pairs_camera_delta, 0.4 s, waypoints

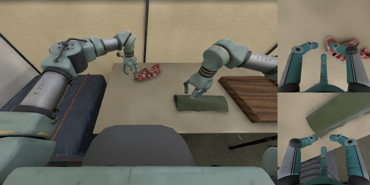R 287 15 511, 1 64 77, 50 67 -56, 38, tips 0 -27 147, 23 14 147, -23 13 147. L -57 -154 686, 0 49 87, 0 -87 49, 35, tips 0 26 146, 22 -13 147, -22 -13 147. Base. Head 0 50. Camera 528, 0 -64 -77

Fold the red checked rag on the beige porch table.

R: position x=+0 y=+0 z=+0 rotation rx=+0.1 ry=+0.3 rz=+0.0 thumb thumb_x=+0 thumb_y=+0 thumb_z=+0 index index_x=+0 index_y=+0 index_z=+0 middle middle_x=+0 middle_y=+0 middle_z=+0 | L: position x=+15 y=-21 z=+44 rotation rx=+2.1 ry=-0.1 rz=+0.1 grip=+1 thumb thumb_x=+0 thumb_y=+0 thumb_z=+0 index index_x=+1 index_y=-1 index_z=+0 middle middle_x=-1 middle_y=+0 middle_z=+0 | base forward=+0 left=+0 turn_left=+0.0 | head pan=-0.5 tilt=-0.2
